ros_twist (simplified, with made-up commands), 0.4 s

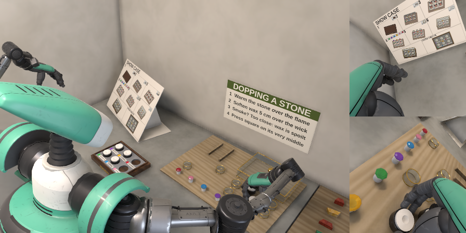R 556 -394 33, 0 0 -100, 1 100 0, 36, tips 15 20 125, 24 70 126, 6 71 125, -10 40 66, -22 39 60. L 331 463 325, 0 0 -100, -100 0 0, 96, tips 15 12 123, 21 -106 124, 4 -106 125, -13 -107 122, -28 -104 102. Base. Camera -309 -637 932, 69 49 -53, 59 -81 1

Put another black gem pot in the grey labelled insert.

right_twist: {linear: {x: 0.000, y: 0.000, z: 0.013}, angular: {x: 0.00, y: 0.00, z: 0.00}}
right_gripper: {position: 0.019}
right_thumb: {thumb_x: 0.002, thumb_y: 0.020, thumb_z: -0.003}
right_index: {index_x: -0.002, index_y: -0.003, index_z: -0.001}
right_middle: {middle_x: 0.000, middle_y: -0.011, middle_z: -0.001}
right_ring: {ring_x: 0.000, ring_y: 0.000, ring_z: -0.011}
right_little: {little_x: 0.002, little_y: 0.003, little_z: -0.009}
left_twist: {linear: {x: 0.000, y: 0.000, z: 0.000}, angular: {x: 0.00, y: 0.00, z: 0.00}}
left_gripper: {position: 0.096}
left_thumb: {thumb_x: 0.000, thumb_y: 0.000, thumb_z: 0.000}
left_index: {index_x: 0.000, index_y: 0.000, index_z: 0.000}
left_middle: {middle_x: 0.000, middle_y: 0.000, middle_z: 0.000}
left_ring: {ring_x: 0.000, ring_y: 0.000, ring_z: 0.000}
left_little: {little_x: 0.000, little_y: 0.000, little_z: 0.000}
cmd_vel: {linear: {x: 0.000, y: 0.000}, angular: {z: 0.000}}
